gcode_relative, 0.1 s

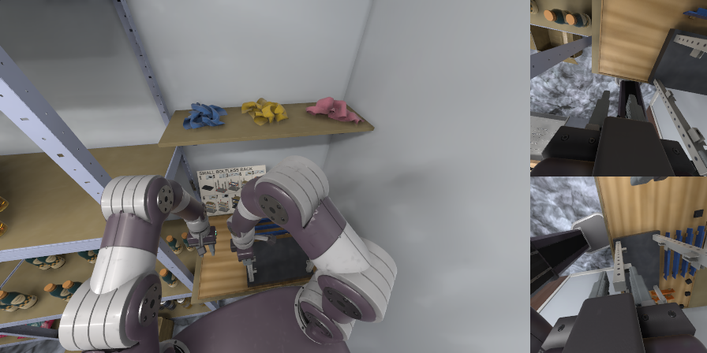R 295 -49 323, 0 0 -100, 98 -18 0, 38. L 382 96 273, -16 5 -99, -17 -98 -2, 32. Base. Camera 20 -26 983, 68 -23 -69, -32 -95 0

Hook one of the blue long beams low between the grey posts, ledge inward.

T1 G91 G1 X0.6 Y0.3 Z2.6
